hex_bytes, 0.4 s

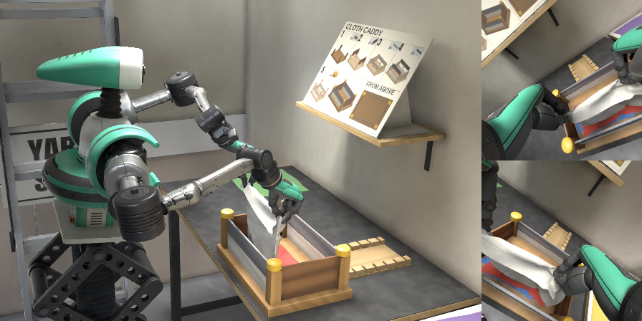R 119 643 1363, -6 99 11, 89 0 45, 0, tips 18 41 122, 24 47 125, 6 44 123, -10 43 56, -22 42 51. L 32 603 1504, 3 100 -5, -89 1 -45, 0, tips 14 -39 125, 24 -49 125, 7 -51 127, -10 -43 56, -22 -42 51. Base. Camera 1660, 1 34 94, 100 -2 0

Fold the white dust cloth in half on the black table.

7E18878A0800800800FFF80080080080080080080080080080080080080080080080076B89E800800800FFF800800800800800800800800800800800800800800800800800800
